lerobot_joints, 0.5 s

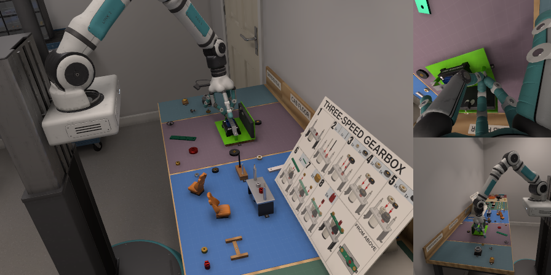R joints -27 43 102 -18 38 25, 550 196 60, 6 -18 -98, 96 28 0, 4, tips 0 -8 146, 113 -36 129, 7 9 147, -6 8 147, -113 -37 129. Torso joints 772. Base. Camera 313 -1048 709, 10 85 -52, 98 -18 -11
{"j1.pos": -26.8, "j2.pos": 43.4, "j3.pos": 102.1, "j4.pos": -17.8, "j5.pos": 37.6, "j6.pos": 25.2, "grip.pos": 2, "thumb_x.pos": 0.0, "thumb_y.pos": -8.4, "thumb_z.pos": 145.7, "index_x.pos": 112.7, "index_y.pos": -36.4, "index_z.pos": 129.1, "middle_x.pos": 6.9, "middle_y.pos": 9.2, "middle_z.pos": 147.2, "ring_x.pos": -6.0, "ring_y.pos": 7.5, "ring_z.pos": 147.0, "little_x.pos": -113.0, "little_y.pos": -36.9, "little_z.pos": 128.9, "t1.pos": 771.8, "forward.pos": 0.0, "left.pos": 0.0, "turn_left.pos": 0.0}

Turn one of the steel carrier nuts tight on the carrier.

{"j1.pos": -26.7, "j2.pos": 44.0, "j3.pos": 101.8, "j4.pos": -17.8, "j5.pos": 37.6, "j6.pos": 87.5, "grip.pos": 0, "thumb_x.pos": 0.0, "thumb_y.pos": -1.6, "thumb_z.pos": 141.8, "index_x.pos": 106.8, "index_y.pos": -34.6, "index_z.pos": 135.0, "middle_x.pos": 2.0, "middle_y.pos": 2.6, "middle_z.pos": 143.0, "ring_x.pos": -0.9, "ring_y.pos": 1.3, "ring_z.pos": 142.7, "little_x.pos": -106.7, "little_y.pos": -34.4, "little_z.pos": 134.2, "t1.pos": 771.0, "forward.pos": 0.0, "left.pos": 0.0, "turn_left.pos": 0.0}
